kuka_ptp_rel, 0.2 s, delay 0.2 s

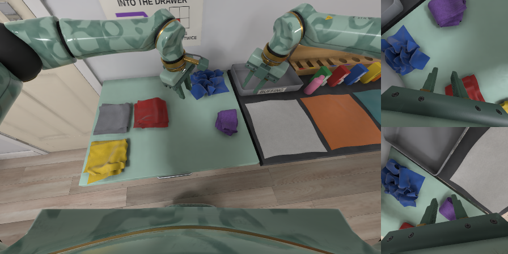R joints 106 44 -105 91 -109 83 -123, 565 -225 879, 7 13 -99, -56 -81 -14, 34. L joints 100 19 -97 88 -115 85 -80, 539 18 882, 7 -19 -98, -82 55 -16, 33. Torso joints 254. Base. Head 0 60. Camera 168 0 1271, 50 0 -87, 0 -100 0

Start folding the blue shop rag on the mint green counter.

R: PTP_REL {A1 -0.69, A2 -6.04, A3 -1.11, A4 -6.61, A5 -0.91, A6 0.66, A7 -1.42}
L: PTP_REL {A1 -1.35, A2 0.08, A3 0.33, A4 -0.54, A5 -1.01, A6 -1.23, A7 3.17}
